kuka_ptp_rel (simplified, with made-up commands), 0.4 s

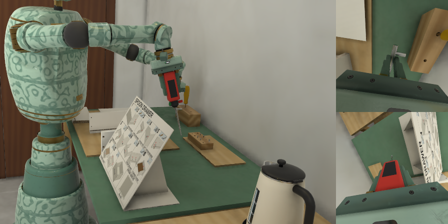R joints 104 29 -95 73 115 -96 -44, 621 -196 330, 28 -1 -96, -86 -45 -25, 42. L joints 57 52 -58 79 104 -107 -4, 492 394 117, -5 -1 -100, 86 51 -4, 11. Torso joints 395. Base. Camera 924 -1510 644, -22 93 -28, 97 25 7

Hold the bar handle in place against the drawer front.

R: PTP_REL {A1 -0.02, A2 0.02, A3 0.01, A4 -0.03, A5 0.00, A6 0.02, A7 -0.05}
R: GRIP(32.0)
L: GRIP(0.0)
SET_base({forward -3.6, left 14.3, turn_left -4.13})
